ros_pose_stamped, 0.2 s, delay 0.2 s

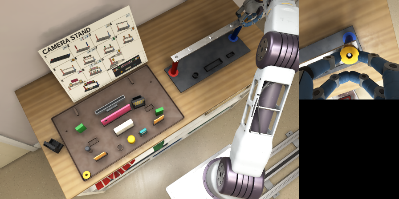R 785 -491 175, 0 0 -100, -38 -92 0, 24, tips 18 -19 146, 18 21 146, -18 5 141, -18 -5 141. Camera 418 272 1097, 29 -19 -94, -54 -84 0
pose: {position: {x: 0.7848, y: -0.4914, z: 0.1750}, orientation: {x: -0.981, y: 0.196, z: 0.002, w: 0.001}}
gripper: {position: 0.0236}
thumb: {thumb_x: 0.0184, thumb_y: -0.0188, thumb_z: 0.1464}
index: {index_x: 0.0184, index_y: 0.0208, index_z: 0.1465}
middle: {middle_x: -0.0184, middle_y: 0.0048, middle_z: 0.1414}
ring: {ring_x: -0.0184, ring_y: -0.0050, ring_z: 0.1413}

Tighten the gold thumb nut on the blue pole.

pose: {position: {x: 0.7851, y: -0.4916, z: 0.1750}, orientation: {x: -0.981, y: 0.195, z: 0.002, w: 0.001}}
gripper: {position: 0.0253}
thumb: {thumb_x: 0.0185, thumb_y: -0.0198, thumb_z: 0.1464}
index: {index_x: 0.0184, index_y: 0.0220, index_z: 0.1465}
middle: {middle_x: -0.0184, middle_y: 0.0095, middle_z: 0.1416}
ring: {ring_x: -0.0184, ring_y: -0.0096, ring_z: 0.1414}
